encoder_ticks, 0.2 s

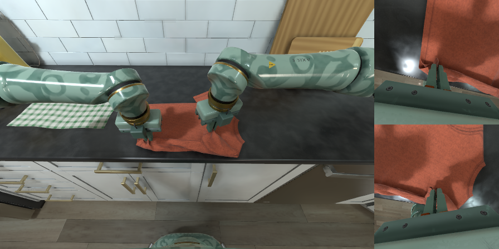R joints 104 30 -95 115 -125 99 33, 440 -79 233, 13 4 -99, 37 -93 1, 4. L joints 103 37 -100 122 -129 98 58, 423 128 204, 14 1 -99, 4 -100 -1, 4. Torso joints 307. Base. Head 0 50. Camera 155 0 588, 64 0 -77, 0 -100 0
3227,2385,965,3351,629,3180,2424,4,3220,2470,908,3436,580,3165,2706,4,307,0,0,2048,2048,2617

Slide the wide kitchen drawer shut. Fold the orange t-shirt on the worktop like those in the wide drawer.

3226,2373,957,3306,647,3170,2359,6,3217,2469,908,3424,591,3164,2694,6,307,0,0,2048,2048,2617
